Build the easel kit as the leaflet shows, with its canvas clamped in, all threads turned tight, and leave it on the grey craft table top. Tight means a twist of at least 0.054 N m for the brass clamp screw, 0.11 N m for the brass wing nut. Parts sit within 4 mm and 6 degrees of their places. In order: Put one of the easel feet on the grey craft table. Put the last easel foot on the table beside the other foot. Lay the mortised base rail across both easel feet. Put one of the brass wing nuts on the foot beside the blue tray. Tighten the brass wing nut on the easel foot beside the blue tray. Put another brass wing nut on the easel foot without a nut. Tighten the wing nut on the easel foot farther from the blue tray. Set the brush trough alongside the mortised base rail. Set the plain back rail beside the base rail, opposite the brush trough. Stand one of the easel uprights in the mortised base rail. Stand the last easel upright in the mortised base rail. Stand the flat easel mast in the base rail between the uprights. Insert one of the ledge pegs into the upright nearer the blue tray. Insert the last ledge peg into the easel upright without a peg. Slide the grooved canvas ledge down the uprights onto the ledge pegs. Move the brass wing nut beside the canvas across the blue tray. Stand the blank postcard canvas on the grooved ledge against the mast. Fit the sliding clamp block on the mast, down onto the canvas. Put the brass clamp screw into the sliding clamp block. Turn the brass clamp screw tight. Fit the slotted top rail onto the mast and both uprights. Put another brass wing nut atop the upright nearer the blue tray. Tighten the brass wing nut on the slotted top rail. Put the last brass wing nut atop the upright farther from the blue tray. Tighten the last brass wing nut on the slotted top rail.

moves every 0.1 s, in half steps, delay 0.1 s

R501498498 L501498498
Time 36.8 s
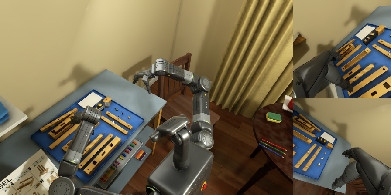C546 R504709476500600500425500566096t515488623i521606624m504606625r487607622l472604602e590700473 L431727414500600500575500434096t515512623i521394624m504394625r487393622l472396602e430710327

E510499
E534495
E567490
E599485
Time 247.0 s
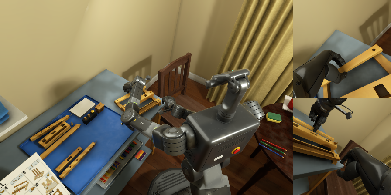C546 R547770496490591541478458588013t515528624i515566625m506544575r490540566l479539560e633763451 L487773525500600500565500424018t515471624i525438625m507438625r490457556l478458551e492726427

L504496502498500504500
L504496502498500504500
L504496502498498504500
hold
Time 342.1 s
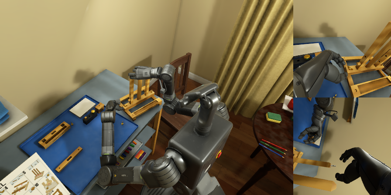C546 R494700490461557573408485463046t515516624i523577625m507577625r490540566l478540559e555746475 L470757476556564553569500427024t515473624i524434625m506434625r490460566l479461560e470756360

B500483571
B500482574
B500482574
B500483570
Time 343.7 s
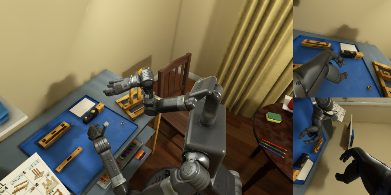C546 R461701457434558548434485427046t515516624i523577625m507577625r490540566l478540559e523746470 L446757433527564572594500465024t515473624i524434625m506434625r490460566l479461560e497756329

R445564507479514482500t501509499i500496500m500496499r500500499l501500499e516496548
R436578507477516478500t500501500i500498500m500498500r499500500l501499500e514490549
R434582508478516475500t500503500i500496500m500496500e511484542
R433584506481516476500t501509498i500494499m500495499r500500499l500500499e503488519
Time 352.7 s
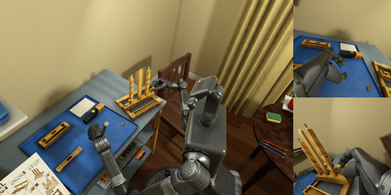C546 R529760531419521445441466573005t514537624i523557625m506556625r490542556l478542550e591783467 L446756434527564572594500465024t515473624i524434625m506434625r490460566l479461560e497756329

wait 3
R500498496
hold
hold
R499496498
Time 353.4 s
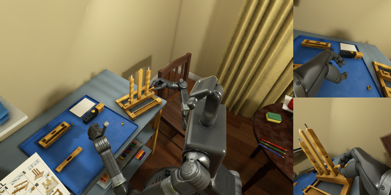C546 R529760530419521445441465573005t514537624i523557625m506556625r490542556l478542550e591783467 L446757434527564572594500465024t515473624i524434625m506434625r490460566l479461560e497756329

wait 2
R494498497496500505500
R488500495491498509500
R490500494493498508500
hold
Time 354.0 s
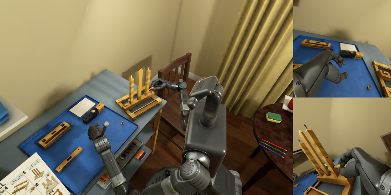C546 R528760530419518444442466574005t514537624i523557625m506556625r490542556l478542550e589783466 L447757434527564572594500465024t515473624i524434625m506434625r490460566l479461560e497756329

hold
hold
R494498494
R491500491500502500500
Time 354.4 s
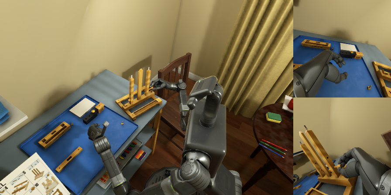C546 R527760530419516444442466574005t514537624i523557625m506556625r490542556l478542550e589783466 L446757434527564572594500465024t515473624i524434625m506434625r490460566l479461560e497756329

R494498492
hold
hold
hold
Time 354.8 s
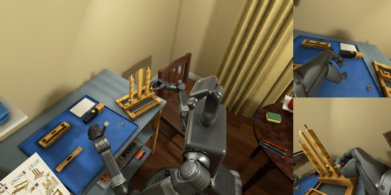C546 R526760529418515444443466575005t514537624i523557625m506556625r490542556l478542550e588784464 L446757434527564572594500465024t515473624i524434625m506434625r490460566l479461560e497756329

R493498490
R485498485
R479498482
R482498483
R485496485
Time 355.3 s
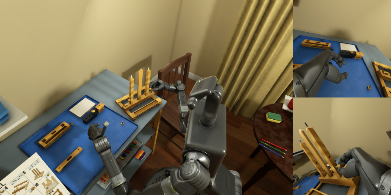C546 R524761527418516444443466575005t514537624i523557625m506556625r490542556l478542550e587784463 L446757434527564572594500465024t515473624i524434625m506434625r490460566l479461560e497756329

R490498489
R494498494
R498498496
hold
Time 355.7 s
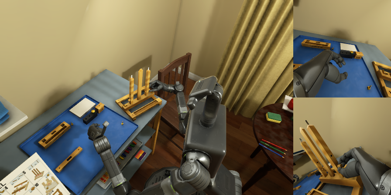C546 R521761525418515444443466575005t514537624i523557625m506556625r490542556l478542550e586784461 L446757434527564572594500465024t515473624i524434625m506434625r490460566l479461560e497756329

hold
Rt501507498i499495498m500498499
Rt500499500i500499500m500499500
Ri500501500m500501500
Rt500499500i500502500m500502500
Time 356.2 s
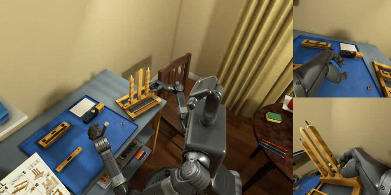C546 R521760525418515444443466575007t514535625i523558626m506556625r490542556l478542550e586784461 L446757434527564572594500465024t515473624i524434625m506434625r490460566l479461560e497756329

Rt500498500i500502500m500503500
Rt500497500i500503500m500503500
Rt500492500i500508500m500509500r500500503l500499503
Rt501494500i500506500r500499504
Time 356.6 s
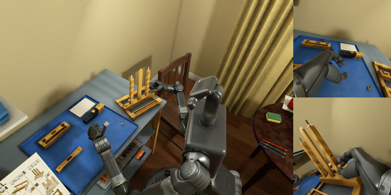C546 R521760525418516444443466575013t514532625i523561626m506559625r490542556l478542551e586784461 L446757434527564572594500465024t515473624i524434625m506434625r490460566l479461560e497756329

Rr501497504l501498506
Rr500499505l501499503
Rr500499505
Rr500500504l500500502
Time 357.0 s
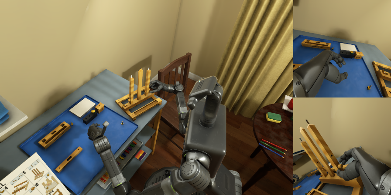C546 R521760525418515444443466575024t515527625i523567626m507567625r490540562l478540556e586784461 L446757434527564572594500465024t515473624i524434625m506434625r490460566l479461560e497756329

hold
R503498501r500500502
R510494506r500500501l500500502
R521490514
R538484516l501500501
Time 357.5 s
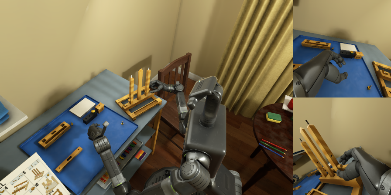C546 R522760525418516444443466575025t515527625i523567626m507567625r490540566l478540558e586784461 L446757434527564572594500465024t515473624i524434625m506434625r490460566l479461560e497756329

R559476517
R582474506
R603480489e551498494
R615488473e555498480
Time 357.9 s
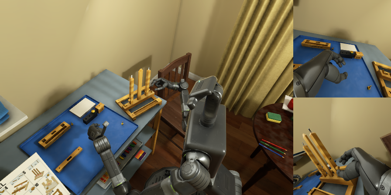C546 R533757528418516445443466575025t515527625i523567626m507567625r490540566l479540559e592784465 L446757434527564572594500465024t515473624i524434625m506434625r490460566l479461560e497756329

R615494469e557498475
R599498473e551496480
R571498481
R541498487500498500500
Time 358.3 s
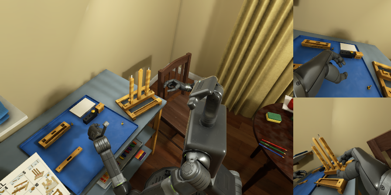C546 R555755523418516445443466575025t515527625i523567626m507567625r490540566l479540559e603783460 L447757433527564572594500465024t515473624i524434625m506434625r490460566l479461560e497756329

R517500493
hold
hold
hold
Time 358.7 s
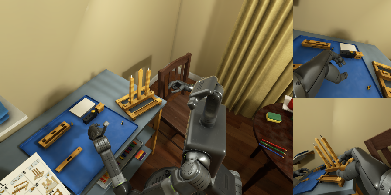C546 R560755522418516444443466574025t515527625i523567626m507567625r490540566l479540559e606783459 L447756434527564572594500465024t515473624i524434625m506434625r490460566l479461560e497756329

hold
hold
hold
R497498499
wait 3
B502504505
